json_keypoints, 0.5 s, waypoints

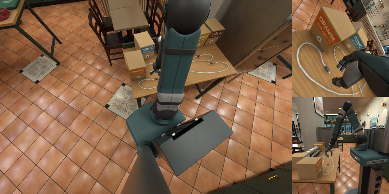R 381 -199 965, -22 -20 -95, 97 -15 -19, 32, tips 15 23 125, 23 70 125, 6 70 125. Base. Camera -9 144 1644, 34 -20 -92, -50 -87 0
{"arm": {"points": [407.4, -175.9, 1079.7, 355.5, -195.5, 970.2, 405.9, -203.4, 960.0], "thumb": [14.9, 23.2, 124.5], "index": [23.4, 70.3, 125.2], "middle": [6.1, 70.1, 124.9]}, "base": [0.0, 0.0, 0.000]}

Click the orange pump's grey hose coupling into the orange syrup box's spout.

{"arm": {"points": [411.9, -178.1, 997.3, 388.9, -213.8, 882.2, 439.1, -222.5, 886.2], "thumb": [14.7, 23.5, 124.0], "index": [23.4, 70.5, 125.3], "middle": [6.1, 70.3, 125.0]}, "base": [0.0, 0.0, -0.001]}
